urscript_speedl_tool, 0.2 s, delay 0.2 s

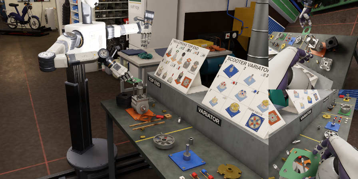R -32 533 1536, 48 81 33, 57 -1 -82, 42, tips 16 8 125, 16 85 126, 6 45 63, -10 42 56, -22 42 51. L 72 395 1971, 0 100 0, 23 0 97, 96, tips 15 12 123, 21 -106 124, 4 -106 125, -13 -107 122, -28 -104 102. Base. Camera 787, 0 36 93, 100 1 0

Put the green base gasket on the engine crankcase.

speedl(in_tool([0.029, -0.010, 0.030, -0.06, 0.02, 0.14]), a=5) # right
rq_move(184) # right
set_thumb([0.000, 0.000, 0.000]) # right
set_index([0.000, 0.000, 0.000]) # right
set_middle([0.000, 0.000, 0.000]) # right
set_ring([0.000, 0.000, 0.000]) # right
set_little([0.000, 0.000, 0.000]) # right
speedl(in_tool([0.000, 0.000, 0.000, 0.00, 0.00, 0.00]), a=5) # left
rq_move(0) # left
set_thumb([0.000, 0.000, 0.000]) # left
set_index([0.000, 0.000, 0.000]) # left
set_middle([0.000, 0.000, 0.000]) # left
set_ring([0.000, 0.000, 0.000]) # left
set_little([0.000, 0.000, 0.000]) # left
set_base([0.000, 0.000, 0.00])
